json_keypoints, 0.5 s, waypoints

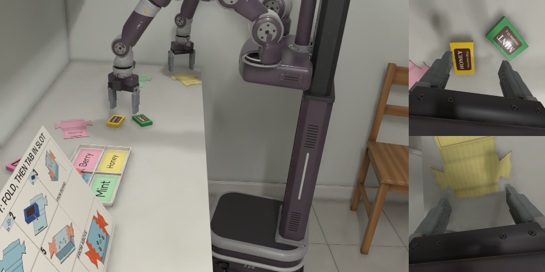R 467 -285 36, 1 0 -100, 75 67 0, 94. L 512 280 61, -1 -1 -100, -99 14 1, 79. Base. Camera -60 1625 712, 18 -87 -46, -97 -23 7
{"right": {"points": [465.8, -284.2, 155.7, 424.2, -322.5, 35.5, 509.2, -246.7, 35.9]}, "left": {"points": [513.4, 280.7, 180.9, 463.0, 286.8, 61.4, 561.0, 273.0, 60.3]}, "base": [0.0, 0.0, 0.000]}

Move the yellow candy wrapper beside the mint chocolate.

{"left": {"points": [534.9, 289.6, 158.1, 488.0, 287.0, 38.3, 581.0, 290.9, 38.0]}, "base": [0.1, 0.0, 0.000]}
